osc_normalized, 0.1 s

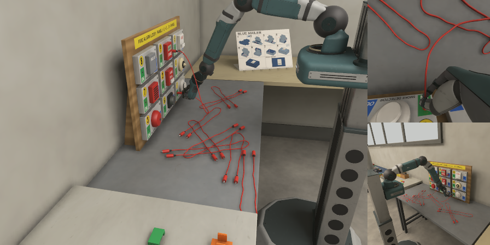R 720 -138 879, 83 -46 -31, -9 45 -89, 0, tips 17 38 123, 18 55 125, 6 45 63. Base. Camera 155 1236 1442, 34 -83 -45, -93 -36 -4

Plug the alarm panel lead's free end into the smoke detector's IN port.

[-0.010, 0.000, 0.000, 0.000, 0.000, 0.000, 1.00, 0.000, -0.011, 0.003, -0.004, 0.018, 0.004, 0.000, 0.000, 0.006, 0.000, 0.000, 0.000]
